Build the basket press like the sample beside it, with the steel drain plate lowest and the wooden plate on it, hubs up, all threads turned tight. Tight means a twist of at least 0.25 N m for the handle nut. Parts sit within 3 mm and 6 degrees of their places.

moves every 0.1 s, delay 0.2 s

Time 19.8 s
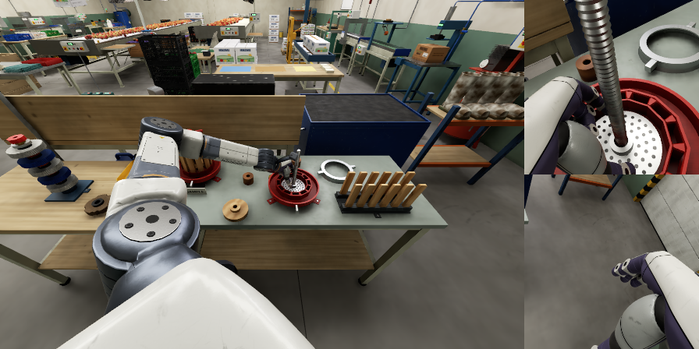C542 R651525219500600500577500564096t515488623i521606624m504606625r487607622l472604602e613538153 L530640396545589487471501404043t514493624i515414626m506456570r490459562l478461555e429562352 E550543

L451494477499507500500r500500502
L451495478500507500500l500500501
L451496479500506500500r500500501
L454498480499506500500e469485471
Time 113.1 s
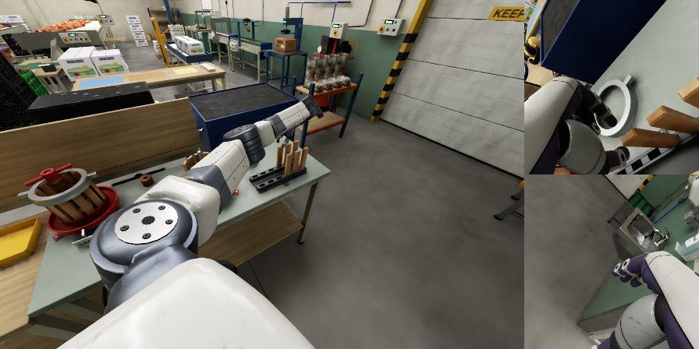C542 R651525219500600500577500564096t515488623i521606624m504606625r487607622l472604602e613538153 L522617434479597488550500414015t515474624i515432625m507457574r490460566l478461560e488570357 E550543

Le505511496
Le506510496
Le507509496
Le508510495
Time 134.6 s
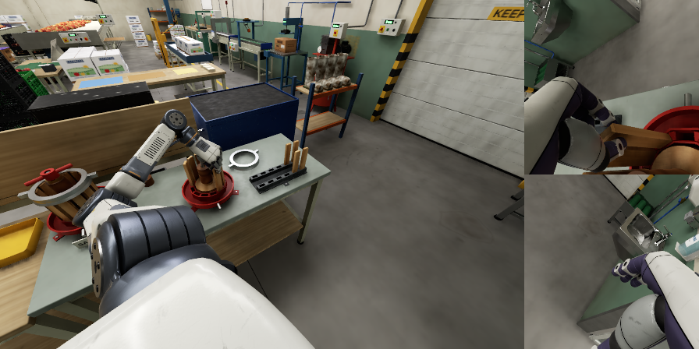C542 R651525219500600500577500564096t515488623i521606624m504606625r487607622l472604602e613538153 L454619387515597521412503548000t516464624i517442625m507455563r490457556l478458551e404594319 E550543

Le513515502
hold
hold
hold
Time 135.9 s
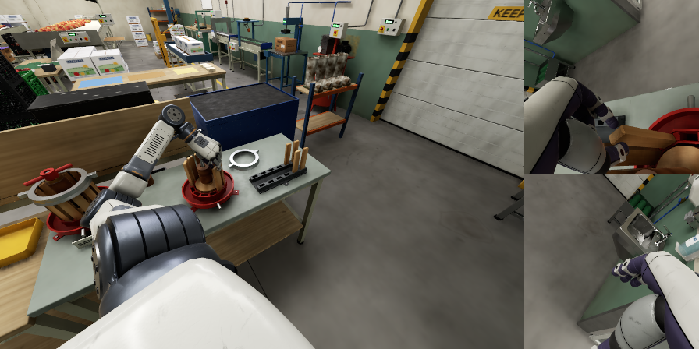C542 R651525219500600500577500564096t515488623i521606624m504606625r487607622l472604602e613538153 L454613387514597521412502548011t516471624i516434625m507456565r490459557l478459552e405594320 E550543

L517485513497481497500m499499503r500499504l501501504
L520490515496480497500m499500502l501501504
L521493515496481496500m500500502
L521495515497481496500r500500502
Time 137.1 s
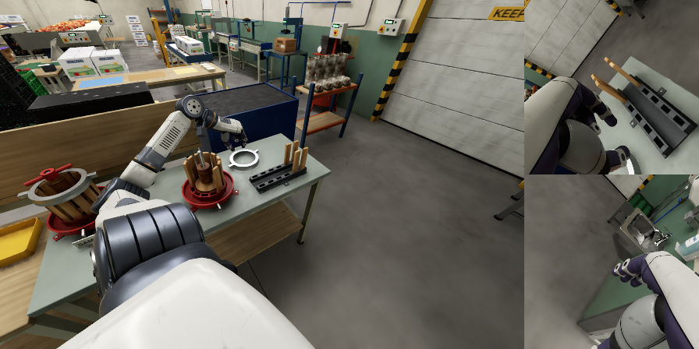C542 R651525219500600500577500564096t515488623i521606624m504606625r487607622l472604602e613538153 L478602404513598516407518468015t516474624i515432625m507457574r490460566l479461559e410591328 E550543

L522501515497481496500
L522501515497480496500
L522501515497480496500
L522502515497481496500
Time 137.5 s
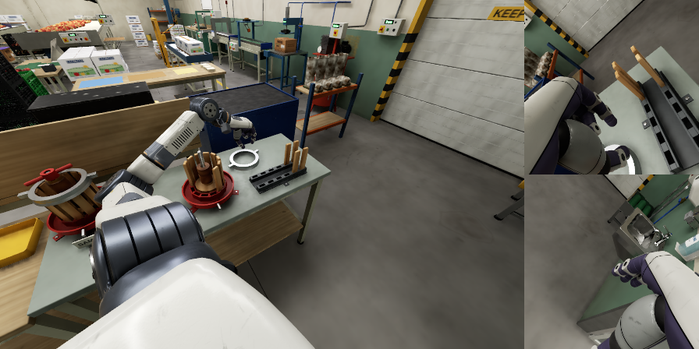C542 R651525219500600500577500564096t515488623i521606624m504606625r487607622l472604602e613538153 L486602409514598515419520445015t516474624i515432625m507457574r490460566l479461559e411588331 E550543

L522502515496481496500
L522502515496481496500e511483517
L522502515496481496500e514483518
L522503514496480497500e519491518
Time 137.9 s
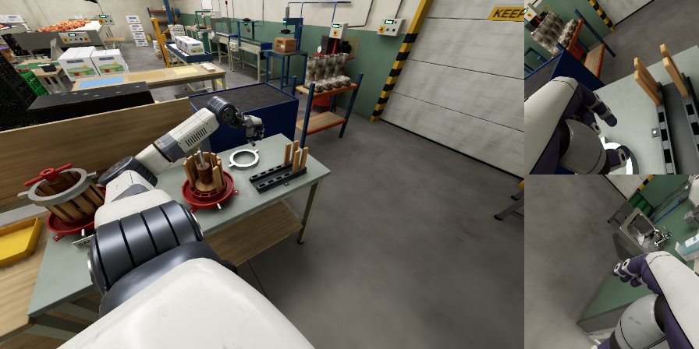C542 R651525219500600500577500564096t515488623i521606624m504606625r487607622l472604602e613538153 L497603416515598513441520422015t516474624i515432625m507457574r490460566l479461559e415580339 E550543

L521503515497480497500
L522503515497480496500
L523503515496481496500
L523504515496481496500
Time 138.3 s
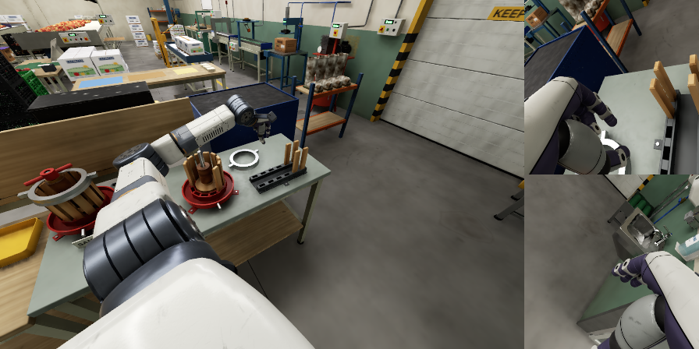C542 R651525219500600500577500564096t515488623i521606624m504606625r487607622l472604602e613538153 L504603422515598513462518409015t516474624i515432625m507457574r490460566l479461559e422578345 E550543

L522504514497481497500
L522504514497481497500
L522504514497481497500
L522505514497481497500
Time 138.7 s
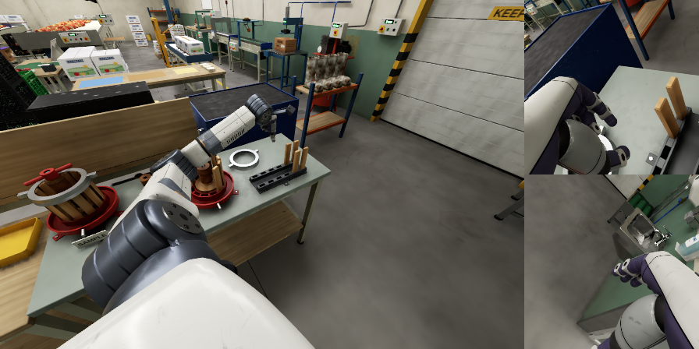C542 R651525219500600500577500564096t515488623i521606624m504606625r487607622l472604602e613538153 L514605428518598512490514401015t516474624i515432625m507457574r490460566l479461559e439587350 E550543

L522506514496481497500
L522507514496481497500
L520509514497481497500
L518512513497481497500
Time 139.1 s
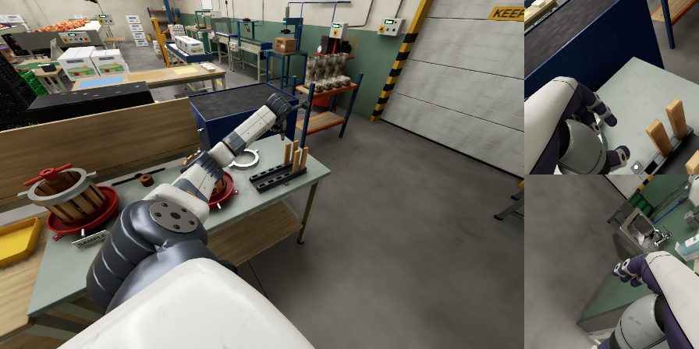C542 R651525219500600500577500564096t515488623i521606624m504606625r487607622l472604602e613538153 L523607434519597512518508402015t516474624i515432625m507457574r490460566l479461559e458590353 E550543

L515516511497482497500
L510519506498486497500
L504520503499492498500
L500513501500496499500
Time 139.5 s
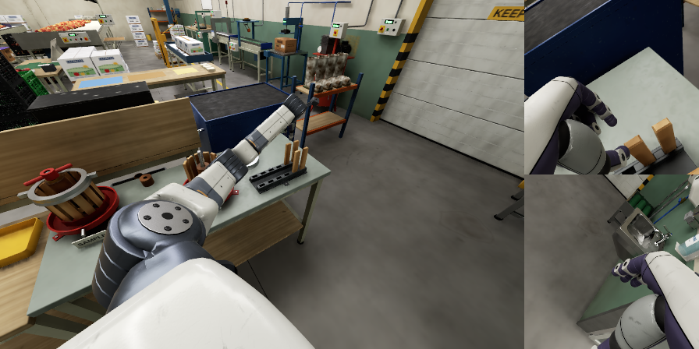C542 R651525219500600500577500564096t515488623i521606624m504606625r487607622l472604602e613538153 L531612439520597512544502410015t516474624i515432625m507457574r490460566l479461559e475589353 E550543

L500505500500499500500
hold
hold
hold
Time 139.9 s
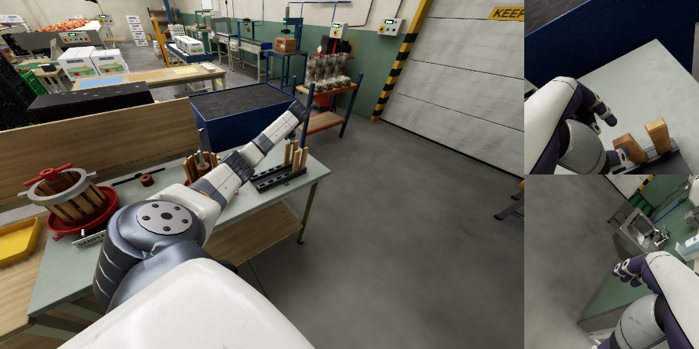C542 R651525219500600500577500564096t515488623i521606624m504606625r487607622l472604602e614538153 L532617440521597512551500414015t516474624i515432625m507457574r490460566l479461559e479590352 E550543

L500510500t500496500i500504500
L499519501
L499523500i500505500
L500519500t499497500i500505500
L500512500t499497500i500505500
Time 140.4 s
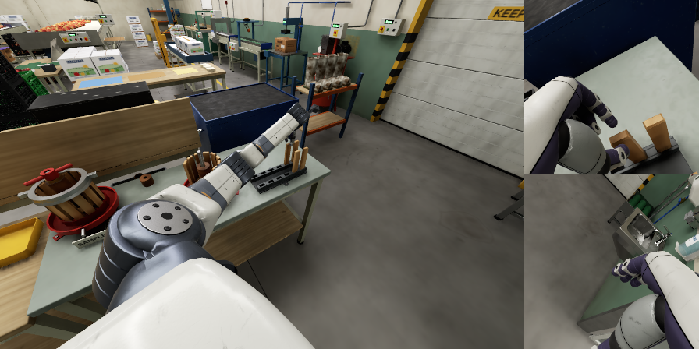C542 R651525219500600500577500564096t515488623i521606624m504606625r487607622l472604602e613538153 L532621440521597512550500414011t516471624i515435625m507457574r490460566l479461559e479591352 E550543

L500504500t499497500i500505500
Lt500497500i501505500
Lt500496500
Li500503500
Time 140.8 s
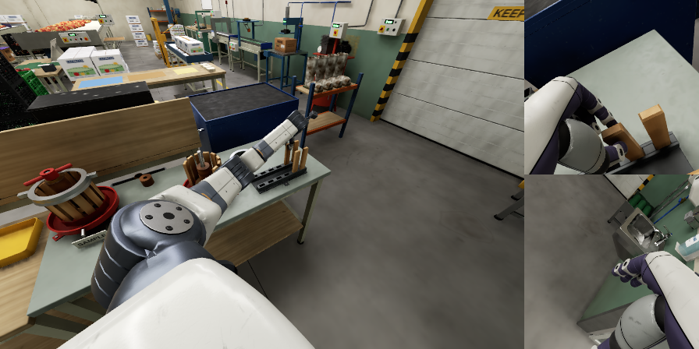C542 R651525219500600500577500564096t515488623i521606624m504606625r487607622l472604602e613538153 L532626440521597512550500414004t515468624i516440626m507457574r490460566l479461559e479593351 E550543

L500498500t500497499i500505498
L500488500t501491497i502511496m500500497r500500498l500499498
L499476500t502485494i503517493r500500497l501500497
L496469497t502483494m500500497l501500497e494489506
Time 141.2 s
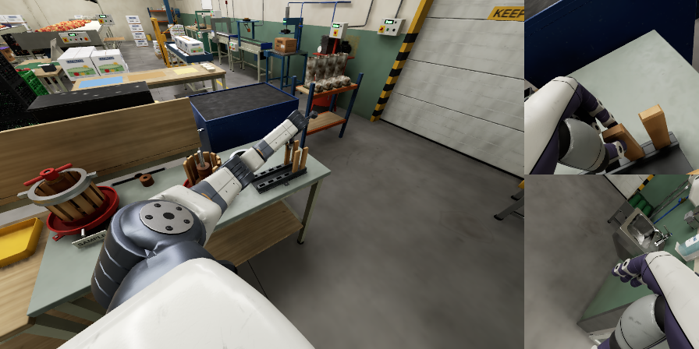C542 R651525219500600500577500564096t515488623i521606624m504606625r487607622l472604602e613538153 L532626440521597512550500414002t515466624i516442626m507457574r490460566l479461559e479593351 E550543

L492468492i503516494m500500497r500500497l501499497
L483470482m500500497r500500497l501500498
L473474472m500500497l500500498
L467479465m500500497r500500497l500500498
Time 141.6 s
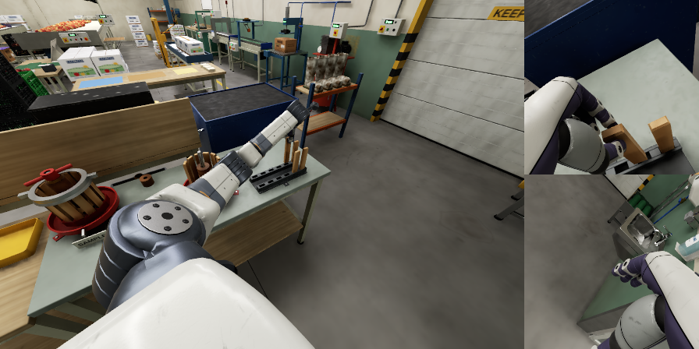C542 R651525219500600500577500564096t515488623i521606624m504606625r487607622l472604602e613538153 L531615438521597513550500414000t515465624i516444625m507457571r490460563l479461556e476590353 E550543

L465483462
L465487460t503484495i501516493m500500497r500499497l500499498e453505492
L465491459e452503490
L464493458t504484495m500500497l500499498e452501488
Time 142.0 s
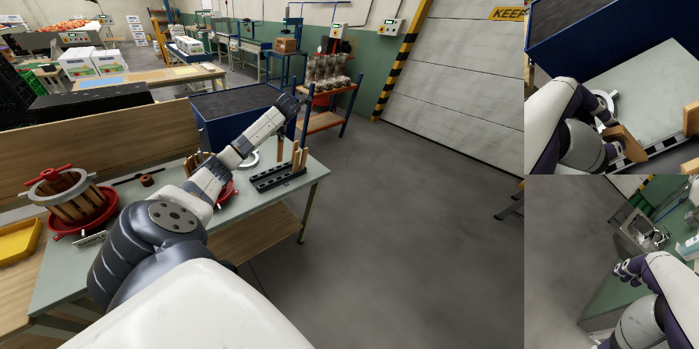C542 R651525219500600500577500564096t515488623i521606624m504606625r487607622l472604602e613538152 L518606425521597513551501414000t514465624i518444626m507456567r490460559l479460554e460594351 E550543

L463495459m500499498r499499499
L462496460
L461498461e451492480
L461499462m500499499r500499499l500499500e451490477
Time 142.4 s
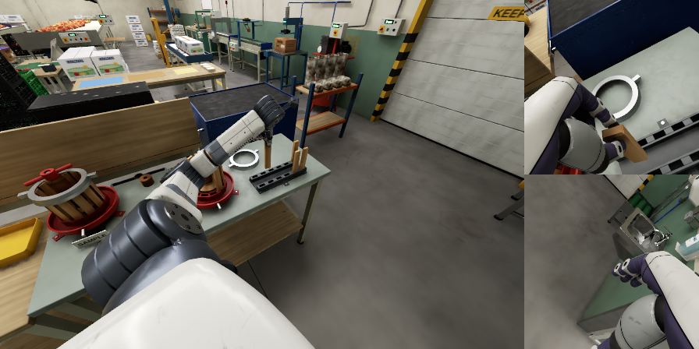C542 R651525219500600500577500564096t515488623i521606624m504606625r487607622l472604602e613538153 L503602408521597513550501414000t515465624i517444625m507456564r490459557l478459551e439594346 E550543

L462500463e460501472
L460501465e466511466
L457503466e464510461
L454503469e465510456
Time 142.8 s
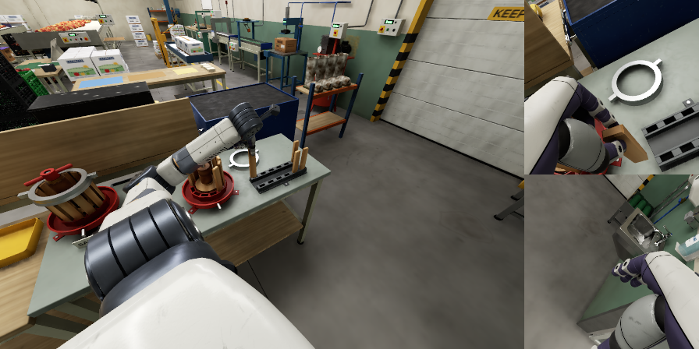C542 R651525219500600500577500564096t515488623i521606624m504606625r487607622l472604602e613538153 L487601392521597513550501413001t515466624i517444625m507455563r490458556l478458551e421593337 E550543

L451504473e469512451
L448505481e473512448
L448506490e480512450
L454508501t505484495r500499499e489511460
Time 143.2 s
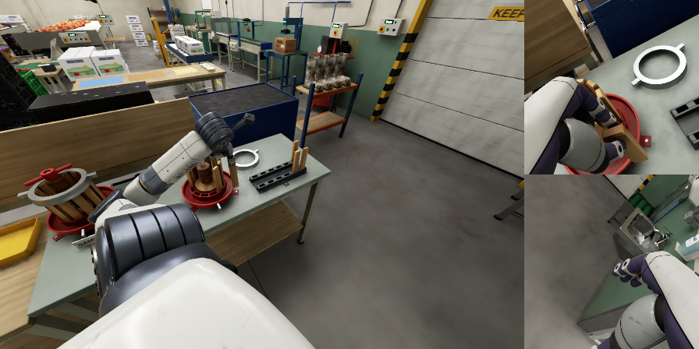C542 R651525219500600500577500564096t515488623i521606624m504606625r487607622l472604602e613538153 L469602380521597513550500413001t515466624i517444625m507455563r490458556l478458551e407598319 E550543

L463511511e495509472
L476515512e498506483
L489517509e499505488
L496512504
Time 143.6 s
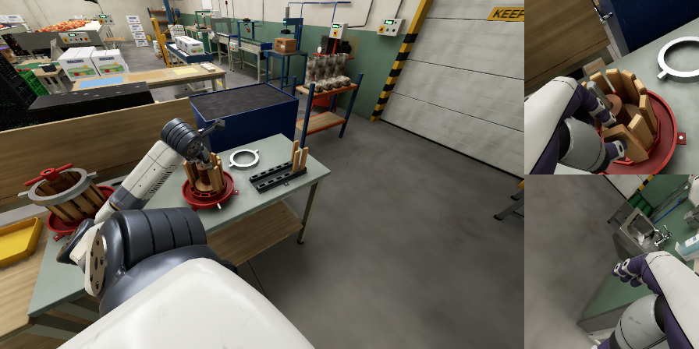C542 R651525219500600500577500564096t515488623i521606624m504606625r487607622l472604602e613538153 L450606379521597512550500413001t516466624i517444625m507455563r490457556l478458551e401603302 E550543

L499505501
Lt502483494i502515494
hold
hold
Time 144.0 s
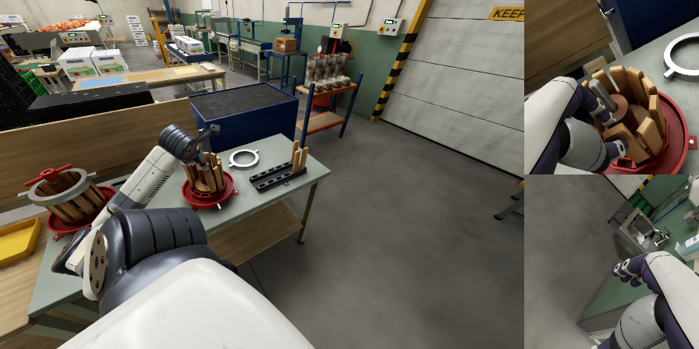C542 R651525219500600500577500564096t515488623i521606624m504606625r487607622l472604602e613538153 L446611381521597512550500414001t517466624i517444625m507455563r490457556l478458551e401604298 E550543

hold
L500501498500501500500
L500501497
L500502497500501500500
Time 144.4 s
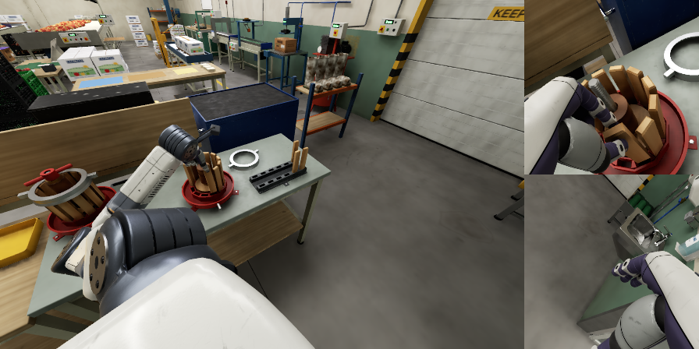C542 R651525219500600500577500564096t515488623i521606624m504606625r487607622l472604602e613538152 L446611381521597512550500414001t517466624i518444625m507455563r490457556l478458551e401604298 E550543

L500502498500501500500
L500504499500501500500
L500505500
L500506500
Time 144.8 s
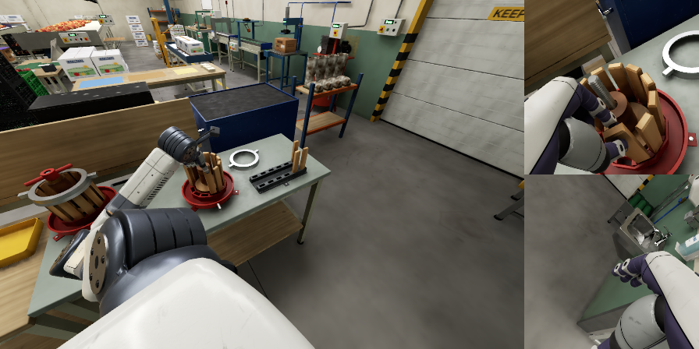C542 R651525219500600500577500564096t515488623i521606624m504606625r487607622l472604602e613538153 L446611380521597512549500413001t517466624i518444625m507455563r490457556l478458551e401605297 E550543

L500505500
L500505501500500501500
L501505501
L501505501
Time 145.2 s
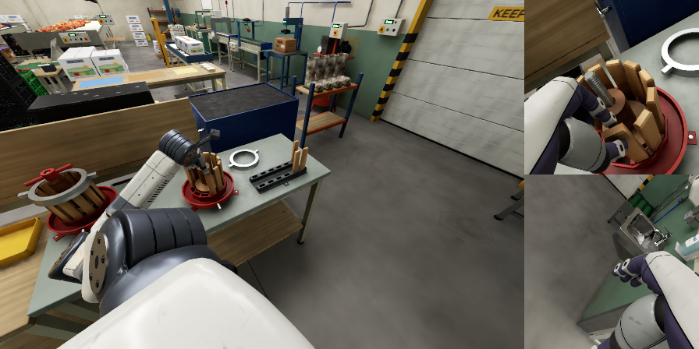C542 R651525219500600500577500564096t515488623i521606624m504606625r487607622l472604602e613538153 L447614380521597512549500413001t517466624i518444625m507455563r490457556l478458551e401605295 E550543

L501505500499500500500
L501506500499500501500
L501506500
L501505500
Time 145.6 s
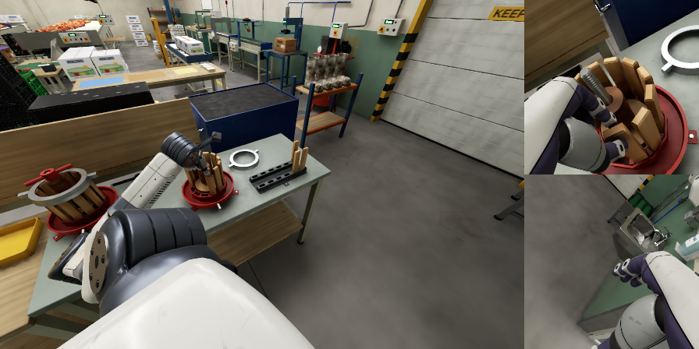C542 R651525219500600500577500564096t515488623i521606624m504606625r487607622l472604602e613538153 L447616381520597511548500413001t517466624i518444625m507455563r490457556l478458551e401606295 E550543

L500505500
L500505500
L500505500
hold
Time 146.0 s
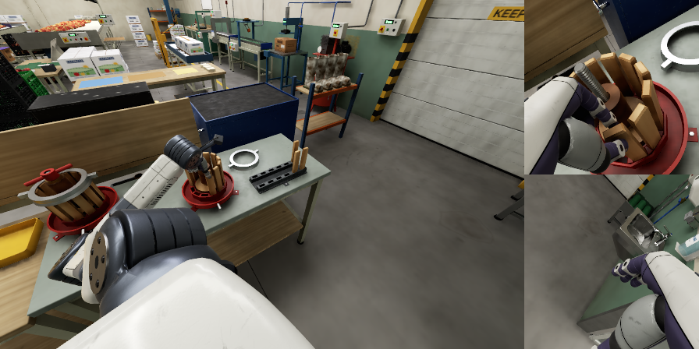C542 R651525219500600500577500564096t515488623i521606624m504606625r487607622l472604602e613538153 L447618381519598511548500413001t517466624i518444625m507455563r490457556l478458551e401606294 E550543

hold
hold
Le504505500
Le512514501
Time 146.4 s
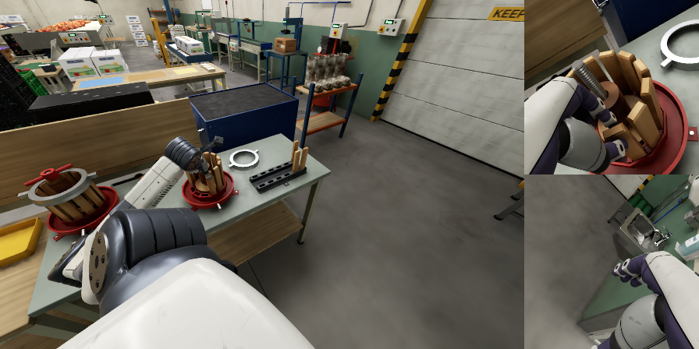C542 R651525219500600500577500564096t515488623i521606624m504606625r487607622l472604602e613538153 L447619381519597511548500413001t517466624i518444625m507455563r490457556l478458551e401606294 E550543

Le517519501
hold
hold
Le503502500
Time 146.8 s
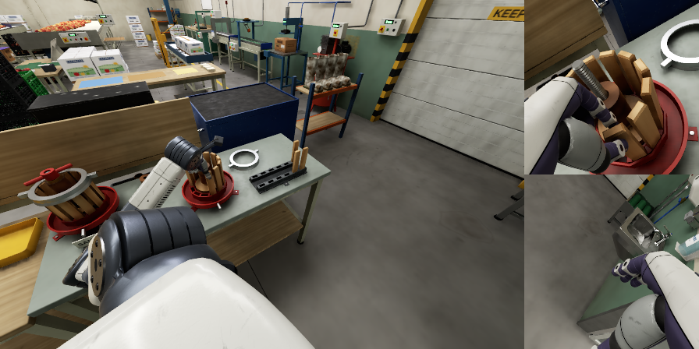C542 R651525219500600500577500564096t515488623i521606624m504606625r487607622l472604602e613538153 L447619381520597511549500413001t517466624i518444625m507455563r490457556l478458551e405611294 E550543

hold
hold
hold
L500500500t500491497i500509497
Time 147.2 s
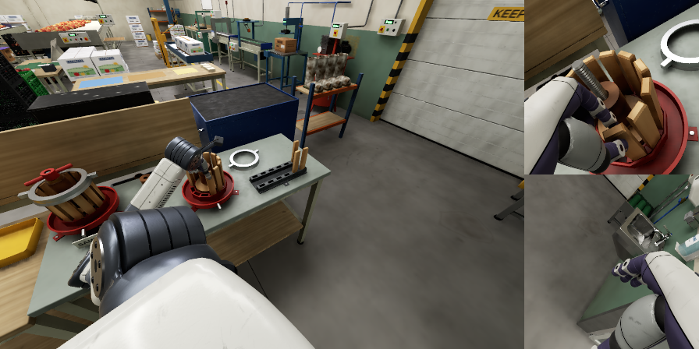C542 R651525219500600500577500564096t515488623i521606624m504606625r487607622l472604602e613538153 L447619381519598511548500413001t517466624i518444625m507455563r490457556l478458551e407612294 E550543

L500499500t500499500i500501500
Lt500502500i500498500
L500497501t501504500i501496500
L500486500t500509500i500490500m500501502r500501502l500501501
L501475500t499508500i498490500m500502506r500502504l501502503
L506472502t499504500m500502507r500503505l501503504
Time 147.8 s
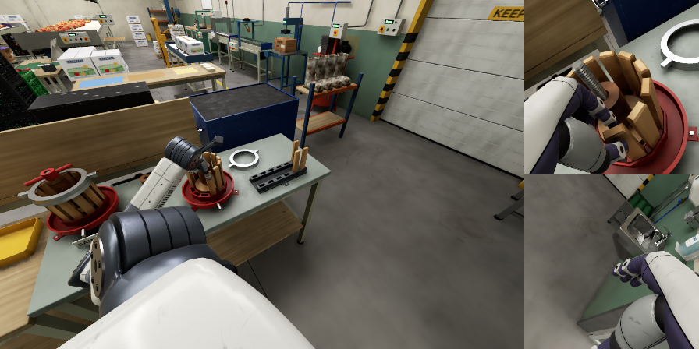C542 R651525219500600500577500564096t515488623i521606624m504606625r487607622l472604602e613538153 L447619381519598511548500413005t517468624i518442626m507455563r490457556l478458551e407612294 E550543

L514475506t499500500m500501507r500501506l501501505
L527481512t499499500i499500500m500500506l500501504
L540487517m500499503r500500504l500500503e507480545
L548492521m500500502e510476548
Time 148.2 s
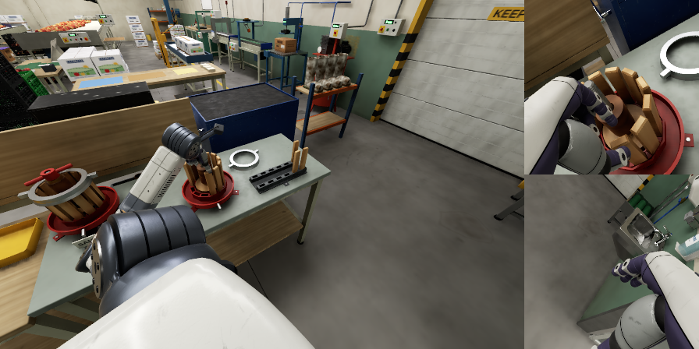C542 R651525219500600500577500564096t515488623i521606624m504606625r487607622l472604602e613538153 L450608382519597511548500413015t516475624i516432626m507457570r490460561l479461555e407609303 E550543

L551495522r500500502l501500502e514474548
L551497522500499499500m499500501e517473546
L551499523r500500501l500500501e520470545
L549500523
